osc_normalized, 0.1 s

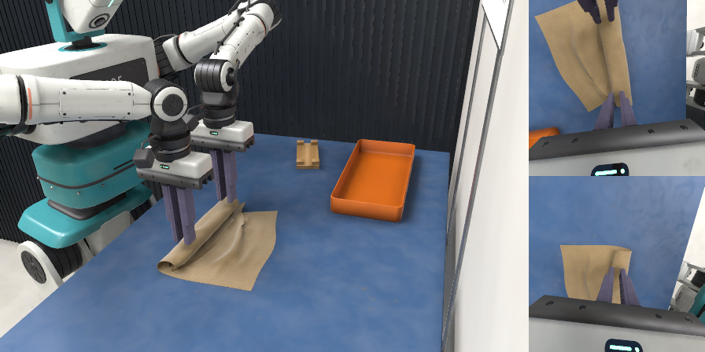R 426 -125 54, 0 -1 -100, -99 -14 1, 13. L 404 35 54, 0 1 -100, -99 -14 0, 13. Base. Camera 939 -599 515, -50 73 -45, 84 54 -5

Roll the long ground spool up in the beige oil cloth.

[-0.006, 0.000, -0.050, 0.000, 0.000, 0.000, 0.79, -0.006, 0.000, -0.050, 0.000, 0.000, 0.000, 0.79, 0.000, 0.000, 0.000]
